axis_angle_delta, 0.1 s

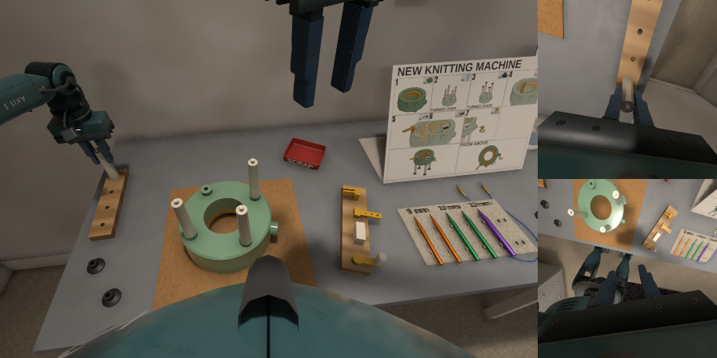R 341 -53 423, -2 -2 -100, 56 -83 1, 38. L 580 418 91, -1 1 -100, -18 98 1, 19. Base. Head 0 49. Camera 107 0 552, 66 0 -75, 0 -100 0

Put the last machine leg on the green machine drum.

left position: 0.0 -0.2 0.8; rotation: 0.00 0.01 1.00 0.5; gripper: 1.0
